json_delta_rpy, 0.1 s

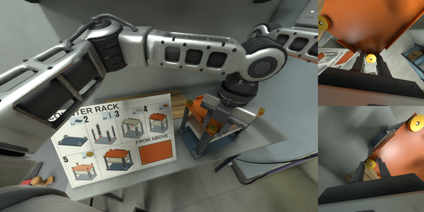R 580 -208 229, 0 0 -100, -100 -5 0, 37. L 346 -102 227, 0 0 -100, -49 -87 0, 37. Base. Camera 120 19 508, 70 17 -69, 23 -97 0

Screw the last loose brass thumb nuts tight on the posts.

{"right": {"rotation": {"roll": -0.2, "pitch": -0.1, "yaw": 12.5}}, "left": {"rotation": {"roll": 0.0, "pitch": 0.0, "yaw": 12.4}}}
